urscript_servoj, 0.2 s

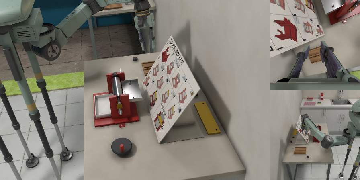R joints -44 109 71 93 -114 -93 -124, 734 -108 211, 10 -22 -97, -92 36 -17, 34. Torso joints 606. Base. Camera 532 -1299 889, 8 78 -62, 99 -14 -5
servoj([-0.7685, 1.9099, 1.2405, 1.6288, -1.9869, -1.6243, -2.1612])
rq_move(182)
set_torso([0.606])
set_base([0.000, 0.000, 0.0000])

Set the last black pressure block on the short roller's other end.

servoj([-0.7798, 1.8741, 1.3127, 1.5185, -1.9595, -1.5362, -2.3435])
